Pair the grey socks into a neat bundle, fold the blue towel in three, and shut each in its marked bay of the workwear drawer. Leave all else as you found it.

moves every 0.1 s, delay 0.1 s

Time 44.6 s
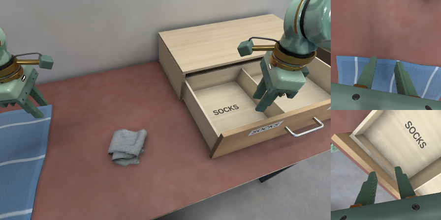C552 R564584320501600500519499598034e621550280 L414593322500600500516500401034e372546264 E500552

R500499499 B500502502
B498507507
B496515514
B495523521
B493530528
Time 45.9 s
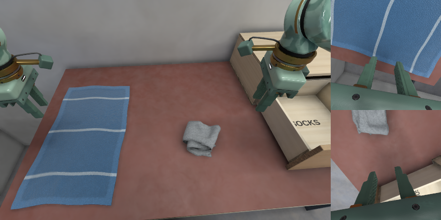C552 R564583320501600500519500598034e620550280 L414593322500600500516500401034e372546264 E500552

B489544542
B490540537
B492534532
B494527526
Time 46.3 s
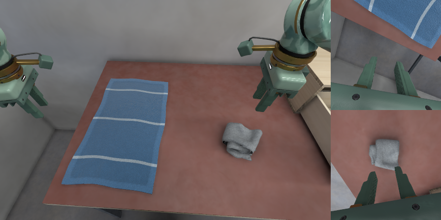C552 R564583320501600500519499598034e621550280 L415593322500600500516500401034e372546264 E500552

B495520519
B497512511
hold
hold
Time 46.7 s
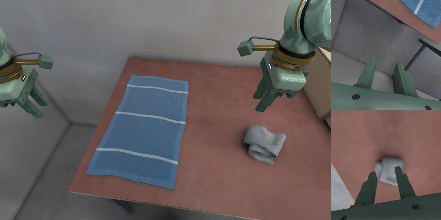C552 R565583320501600501519499598034e621550280 L415594322500600500516500401034e372546264 E500552

R500501502 L503500502
R491504507 L510502509500503500500
R481507515500500500503 L519506519500506500503
R473512524 L529509530500508500500
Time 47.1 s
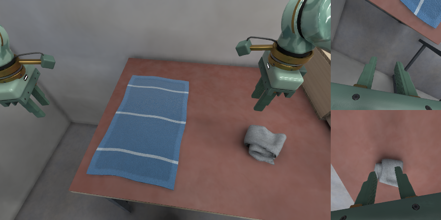C552 R562585322501600500519499598034e617551284 L417594325500600500513500401034e375547270 E500552

R468515530500500500503 L536510537500510500504
R464516532 L540511540500511500500
R461516533501500501503e455518524 L542512541501512500503
R460518534501500501500e452520520 L543514542501513500500
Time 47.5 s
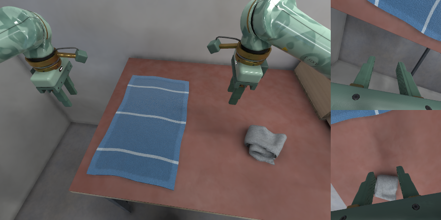C552 R550590333501600499519500598040e605555292 L431598338500600499500499400040e386551283 E500552

R462522533e451519516 L542516542501512500500
R463528532e449521511 L541521540501509500500
R465535530 L538526537501506500500
R470539526 L533529532
